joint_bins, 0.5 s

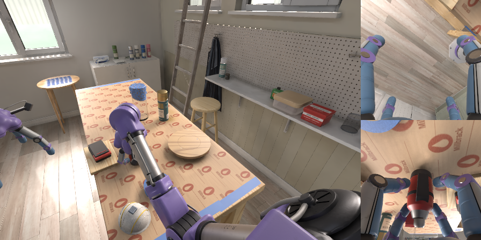R joints 32 -6 97 35 -135 21, 692 -264 997, 37 -16 -92, 86 44 27, 71, tips 0 -45 179, 48 0 178, 0 46 179, -46 0 179. L joints 75 -12 40 62 -157 151, 767 122 1131, 0 4 -100, -28 -96 -4, 195, tips 0 110 179, 110 0 179, 0 -110 179, -110 0 179. Camera 90 -56 1551, 66 -52 -54, -62 -78 0

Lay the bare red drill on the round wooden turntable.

128 128 128 128 128 128 72 128 133 128 123 128 128 128 122 128 127 128 128 128 128 128 128 128 128 255 128 128 128 128 128 128 128 128 128 128 128 128
